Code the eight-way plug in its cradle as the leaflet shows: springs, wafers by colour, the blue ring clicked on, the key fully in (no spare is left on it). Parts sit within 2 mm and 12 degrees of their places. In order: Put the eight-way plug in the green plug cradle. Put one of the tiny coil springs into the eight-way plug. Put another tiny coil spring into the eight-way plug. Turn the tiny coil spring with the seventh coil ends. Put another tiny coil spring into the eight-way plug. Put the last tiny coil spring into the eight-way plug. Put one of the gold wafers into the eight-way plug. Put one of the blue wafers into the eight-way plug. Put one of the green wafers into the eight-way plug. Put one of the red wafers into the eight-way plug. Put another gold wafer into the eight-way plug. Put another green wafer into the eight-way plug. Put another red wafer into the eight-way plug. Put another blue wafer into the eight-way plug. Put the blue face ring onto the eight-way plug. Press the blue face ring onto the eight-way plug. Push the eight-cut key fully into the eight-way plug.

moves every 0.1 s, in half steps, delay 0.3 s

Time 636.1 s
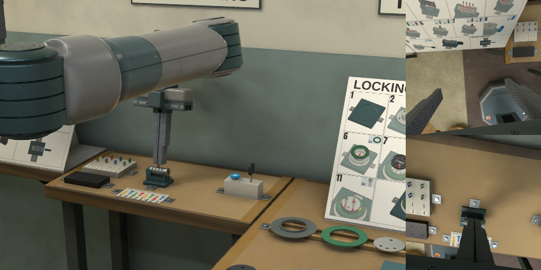C518 R471638617492598481591500457001e501557548 L368576632500600500594500465128e291521597

hold
R500500496508500497500
R500500496518500492500
R500500496526500489500
R498498495529500488500
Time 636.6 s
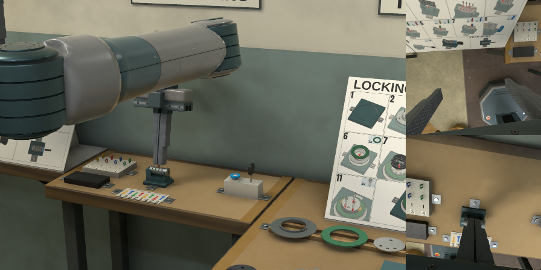C518 R471638617492598481591500457001e502557548 L368576632500600500594500465128e291521597

R498498495521502491500
hold
hold
R499498497
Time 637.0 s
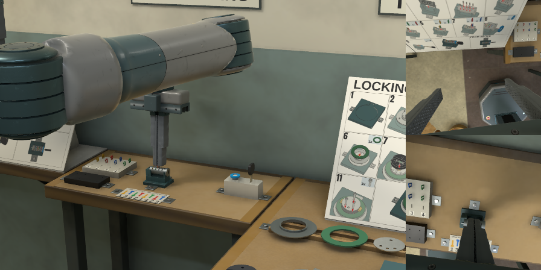C518 R471638616498600495591500457001e509555543 L368576632500600500594500465128e291521597

hold
hold
hold
hold
R497496497
